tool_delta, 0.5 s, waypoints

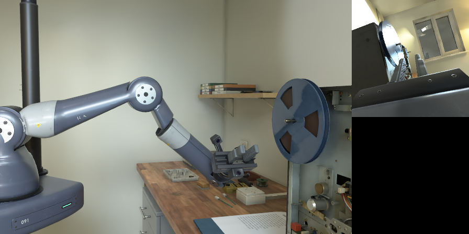R 176 125 700, 19 -48 -86, -98 0 -21, 25. Camera 434, 0 6 100, 100 0 0

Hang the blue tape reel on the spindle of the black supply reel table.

R500520496500501499500
